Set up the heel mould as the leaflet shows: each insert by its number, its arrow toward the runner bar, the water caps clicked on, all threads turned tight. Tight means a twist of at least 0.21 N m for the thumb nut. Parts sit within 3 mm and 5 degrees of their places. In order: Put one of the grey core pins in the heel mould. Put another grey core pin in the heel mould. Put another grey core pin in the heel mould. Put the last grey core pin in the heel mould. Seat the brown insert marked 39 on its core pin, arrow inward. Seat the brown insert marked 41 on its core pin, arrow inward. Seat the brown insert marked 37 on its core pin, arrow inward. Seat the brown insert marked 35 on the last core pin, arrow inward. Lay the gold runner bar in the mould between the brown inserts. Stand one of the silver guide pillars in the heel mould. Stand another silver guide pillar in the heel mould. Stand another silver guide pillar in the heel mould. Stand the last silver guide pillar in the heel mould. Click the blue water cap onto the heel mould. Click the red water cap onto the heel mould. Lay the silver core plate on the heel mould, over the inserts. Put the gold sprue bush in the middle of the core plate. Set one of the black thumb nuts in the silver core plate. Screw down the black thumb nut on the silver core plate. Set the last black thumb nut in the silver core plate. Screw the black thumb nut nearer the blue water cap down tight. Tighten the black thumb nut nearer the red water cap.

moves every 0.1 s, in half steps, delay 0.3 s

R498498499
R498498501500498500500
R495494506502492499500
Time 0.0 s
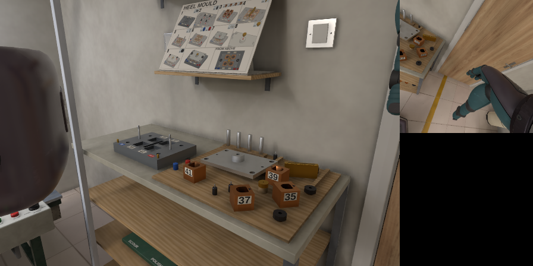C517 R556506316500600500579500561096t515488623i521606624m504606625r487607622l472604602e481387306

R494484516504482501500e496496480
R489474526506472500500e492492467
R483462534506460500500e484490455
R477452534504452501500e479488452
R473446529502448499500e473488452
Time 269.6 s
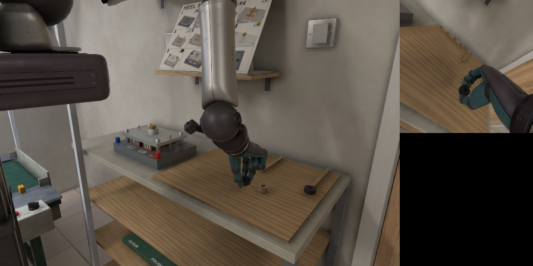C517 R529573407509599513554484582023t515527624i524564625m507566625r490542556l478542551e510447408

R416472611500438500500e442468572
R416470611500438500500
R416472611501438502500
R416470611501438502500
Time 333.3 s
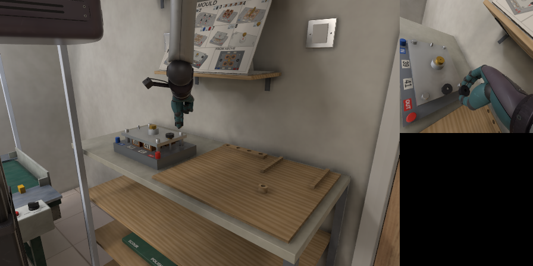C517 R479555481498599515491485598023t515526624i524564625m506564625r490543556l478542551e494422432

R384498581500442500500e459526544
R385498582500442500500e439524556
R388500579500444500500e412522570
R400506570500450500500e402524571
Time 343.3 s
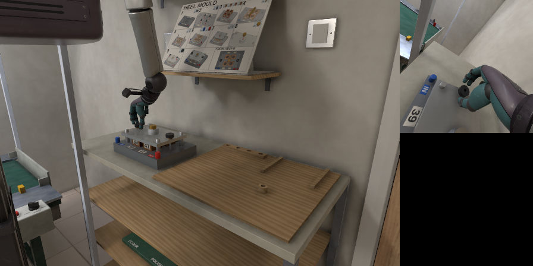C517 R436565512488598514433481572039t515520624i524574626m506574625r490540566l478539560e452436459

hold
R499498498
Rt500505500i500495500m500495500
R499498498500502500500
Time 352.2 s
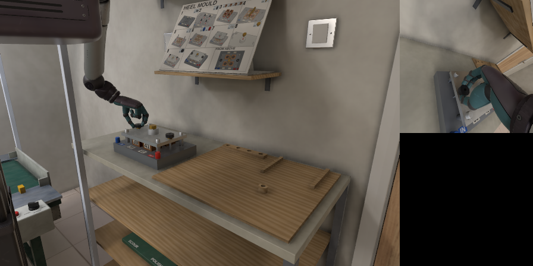C517 R436565512518598503598481509023t513527624i523565625m505565624r490541556l478542551e426445462

hold
Rt503521494i498486496
hold
Rt501517495i498488496m500493497
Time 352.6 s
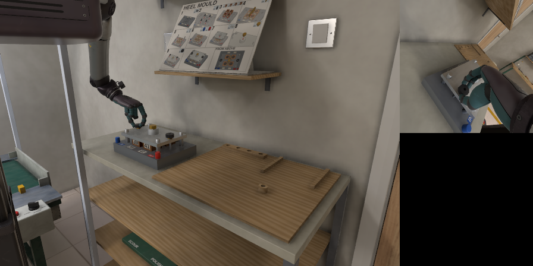C517 R435565512517598495595482473023t515528624i524566626m505565624r490543556l478542551e426458461

Rt501507498i499495499m500497499
R499498498500498500500t500499500i500501500m500501500
R499498496500494500500t500497500i500503500m500503500
R499498496502490499500t500495500i500504500m500504500
R501498498502468499500t500493500i500506499m500507500r500498504l500498502
R501498498502442499500i500506499r500499504l500499503
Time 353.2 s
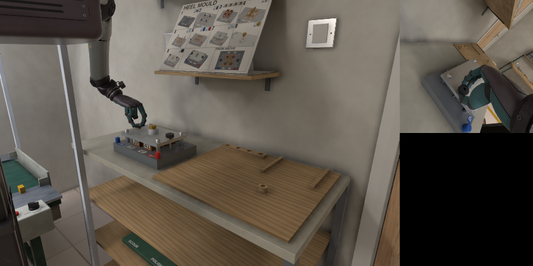C517 R435565512517598495594482473025t516527624i524568626m505566625r490543556l478542551e426458461

R503496495502406499500i500503499m501503500r500498507l501498506
R502496493502380499500t499499500i500500501
R501496489500370500500i500498500r500500504l500500503
R498498488500372500500r500500502l500500502e463418494
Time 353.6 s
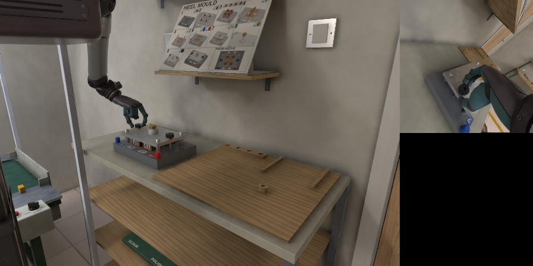C517 R435565512518598498597482487038t516521624i524574625m505573625r490542559l478540553e427454461

R498500488498380501500m500500501r500500502l500500502e432438489
R500500487498392501500e423460487
R502498487496402499500e465480494
R505498488498410499500r500499501
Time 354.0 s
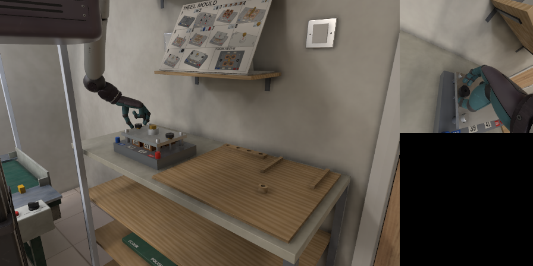C517 R436565512516598511584481550039t515520624i524574625m506574625r490541564l478540558e426438462

R506500492498410501500
R505498494501408502500
R501498498501404502500
R500496500503402503500
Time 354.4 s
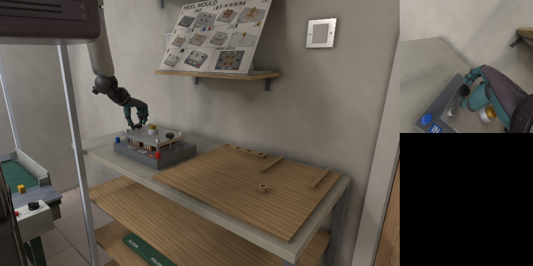C517 R435565511508598516543482589039t515520624i524573625m506574626r490541565l478540559e419433460

R501496502503404503500e624510488
R505496503503404503500e579516491
R505496503502406501500e519528501
R504496501501404502500e487538506
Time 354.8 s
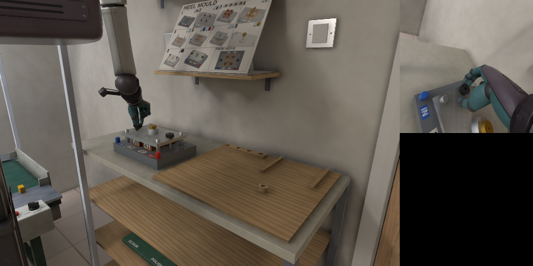C517 R436565511500599517493483598039t515520624i524573625m506574626r490540566l479540559e437432461

R500498500501404502500
R501500496498424501500
R502500493498452501500
hold
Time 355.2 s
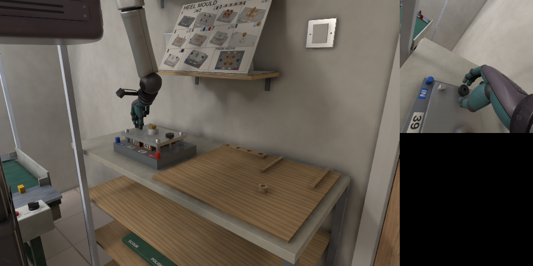C517 R436565512490598516445481581039t515520624i524573625m506574626r490540566l479540559e445435461

hold
hold
hold
R499498498500502500500t500504500i500496500m500494499
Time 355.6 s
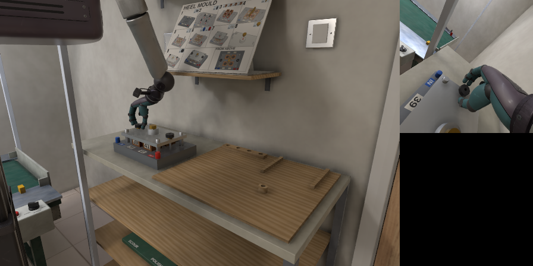C517 R436565511486598511421482559039t515520624i524573625m506574626r490540566l479540559e444440461

hold
R499498498500504500500m500494500
R499498498500504500500t500503500i500496500m500496500
R499498496500506500500t500503500m500501500
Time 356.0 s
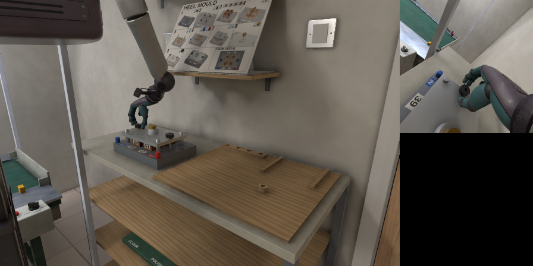C517 R436565511485598510421482558035t515521624i524572625m506571625r490540566l479540559e444441461

R499498496500512500500i500496501
R499498496502536499500t500503500i500496500
R497498497502562499500t500504500i500495500
R497498497502582499500t501500500i500498499m500499500e527462492
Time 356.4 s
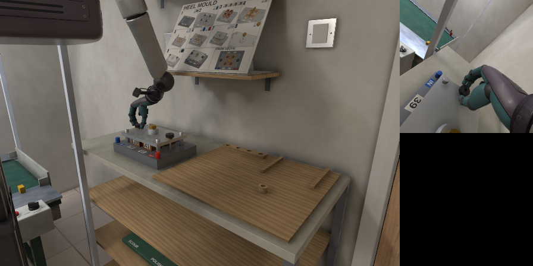C517 R436565511486598511422482560028t515525624i524567625m507569625r490540566l479540559e444440461

R496498495500590500500t501509498i499495499m500495499r500501499l500500499e529466491
R496498493498592501500t502518495i498492498m499492498r500500497l500500497
R496498493498594501500t502524493i498489497m499490497l501500497
R496500493498596499500t502519494i498491497m500493497r500500497
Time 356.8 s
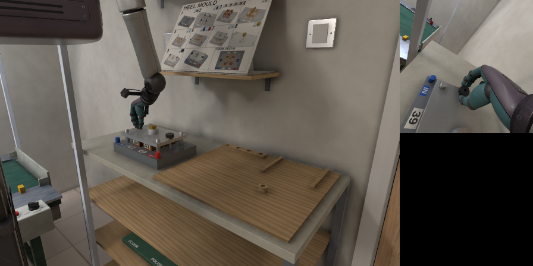C517 R436565512490598516446481582027t515525624i524565625m506569625r490540566l479540559e445436461

R496498495499598498500t503520494i498490497m500492497r500500497l501501498
R498498494499598498500t504521494m500491497r500500497l500500498
R499498496501596498500i498489497r500500497l500500498
R497498497501594498500r500500497l500500498e383506491
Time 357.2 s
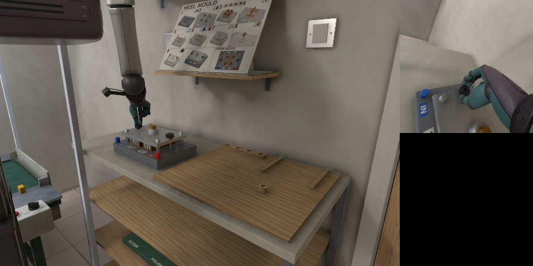C517 R435565511498598518495482598023t514528624i524564625m506567625r490540563l479540556e441433461

R496498499502592499500e434512495
R496498499502600499500t501520494i499488496r500501498l500501498e505522503
R496498499500608500500e547540509
R498498501498620501500
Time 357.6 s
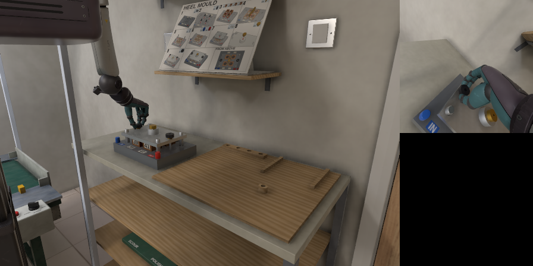C517 R435565511508598516545482587023t516528624i523565626m506567625r490540559l479540554e421433461

R500498500498634501500t503520493r499501499l500501499
R498498499496638501500
R497498497496630501500
R499498496496608501500t505520494m500490496r500501499
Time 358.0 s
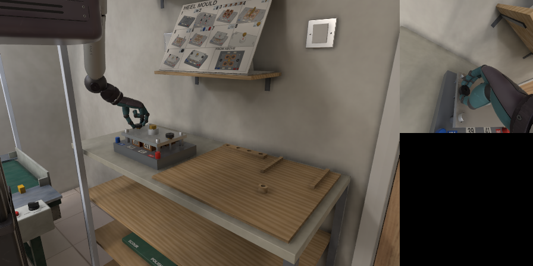C517 R435565512515598510587482547023t513528624i524564625m506568625r490541558l478541552e424437461

R498498494498570501500
hold
hold
hold
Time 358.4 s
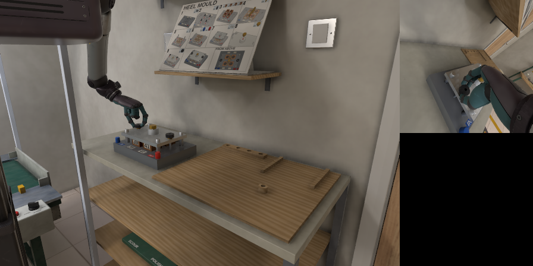C517 R435565512517598497597482482023t515529624i525565625m506568625r490542557l478542551e426453461

Rt500518494i497487496r500501499
Rt499517495i497488497m499491497
Rt499508498i499495499m500496499
Rt500499500i501500500m500501500r500499500
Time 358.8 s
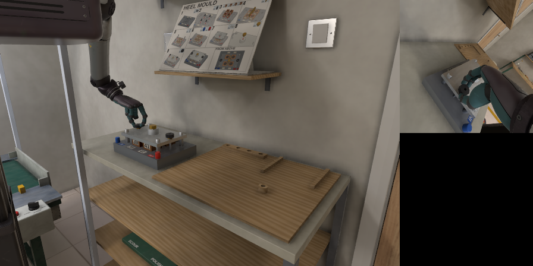C517 R435565512517598495595483473023t517529624i525566626m507568625r490542556l478542551e426458461

R498498494501496498500t500497500i500502500m500503500
R501498496501492498500t500495500i500504500m500504500
R501498496501472498500t499492500i499507499m500506500r500499503l500499501
R503498495501444498500t498494500i498506499r500499504l500499503
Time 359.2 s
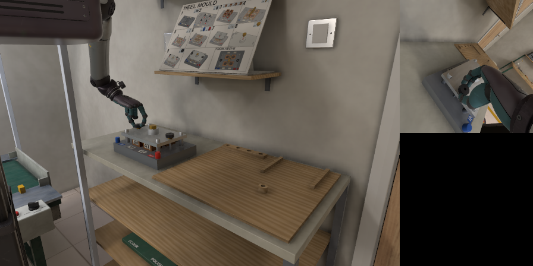C517 R435565512517598495595483473025t518528624i526568626m507569625r490542556l478542551e426458461

R503496497502410499500m500501500r500499508l500499503
R505496494502380499500i499500500l501499506
R503496491500370500500l501499505
R500498487500372500500r500500502e465414494
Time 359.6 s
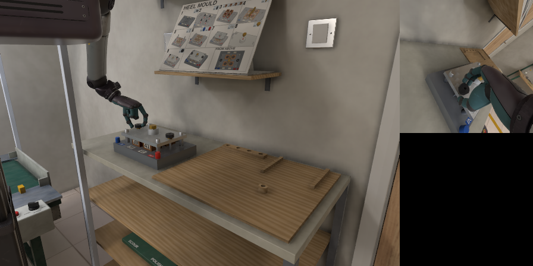C517 R435565512518598499598482491039t517521624i524575625m506575625r490541559l478541553e426454461

R498498488500380500500t499499500i500499500r500500502e428438488
R500498487498390501500l500500501e421458486
R502498487496402499500e462476492
R505498488496410499500l500499501
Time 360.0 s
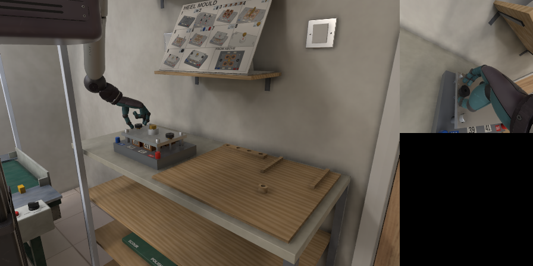C517 R436565512515598512581481556039t516520624i524574625m506574625r490540565l479540558e425439462

R505500490498412501500
R505500494501408502500
R501498498501404504500
R500496500503402503500
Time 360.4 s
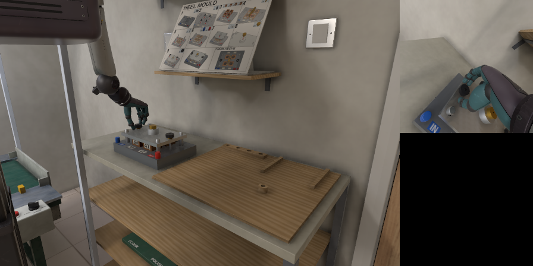C517 R436565511508598516539482591039t515520624i524574625m506574625r490540566l479539560e418433460

R501496502503402503500e622506489
R503496503503402503500e577514492
R505496503502402501500e519528501
R504496501502402501500e489538505
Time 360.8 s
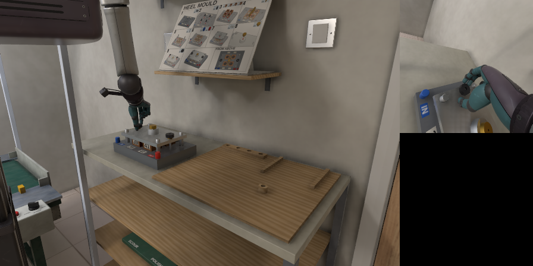C517 R436565511498599517488483598039t515520624i524574625m506574625r490540566l478539560e437432461

R502498499501402502500
R501500496498424501500
R502500493498452501500
hold
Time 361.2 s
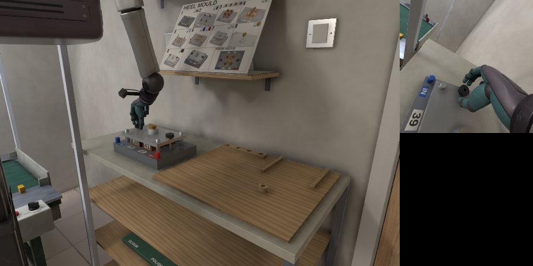C517 R436565512489598515440482578039t515520624i524574625m506574625r490540566l478539560e444436461

hold
hold
hold
R499498498500502500500t500504500i500495500m500495500
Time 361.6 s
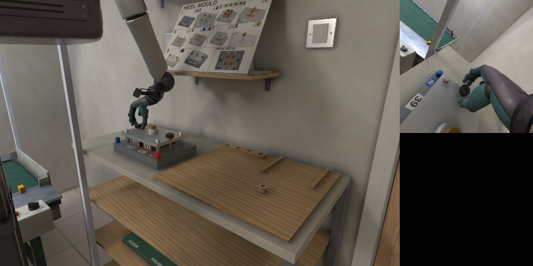C517 R436565511486598511421482558039t515520624i524574625m506574625r490540566l478539560e443441461

hold
R498498499500504500500i500495500m500495500
R498498499500504500500t500503500i500495500m500495500
R499498498500506500500t500503500i500495500m500501500
R499498498500512500500i500495500m500501500
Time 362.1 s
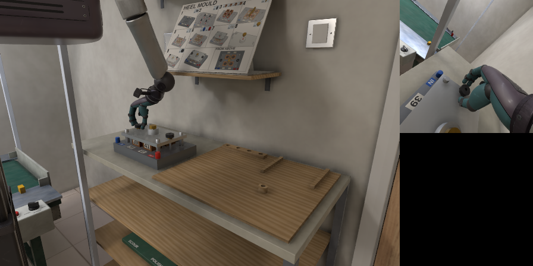C517 R436565511486598511421482559033t515522624i524570625m506570625r490540566l478539560e443441461

R499498496500536500500t500499500i500499500m500499500
R499498496502562499500t500507499i499496499m500494499r500500499l500501499
R496498495502584499500t501516496i498492497m500490497r500500497l501500497e525460493
R496498493500592500500t503523494i498490497m499489496e525466493
